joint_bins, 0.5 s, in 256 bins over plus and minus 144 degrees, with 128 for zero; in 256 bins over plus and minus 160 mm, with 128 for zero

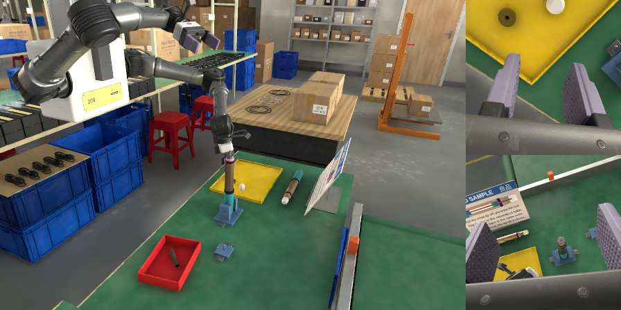R joints 123 9 -90 103 59 -101 -82, 518 37 1361, 89 -17 -42, -18 -98 0, 94. L joints 77 35 -102 95 63 -74 -80, 553 179 877, 20 12 -97, 53 -85 1, 43. Torso joints 372. Base. Camera 1030 -935 1496, -34 83 -44, 92 40 3

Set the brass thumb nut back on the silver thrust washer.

128 128 128 128 128 128 128 255 121 131 131 118 137 133 126 117 128 128 128 128
